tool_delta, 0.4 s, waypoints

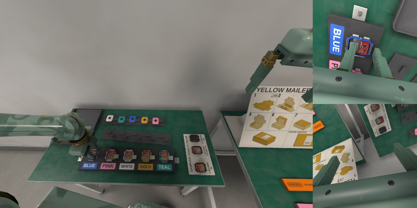R 282 185 206, 0 100 0, -98 0 22, 110. L -289 551 215, 0 100 -1, 0 1 100, 34. Base. Camera 584, 0 74 68, 100 0 0

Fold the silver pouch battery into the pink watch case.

R500500500 L499500482500501500500 B500500500
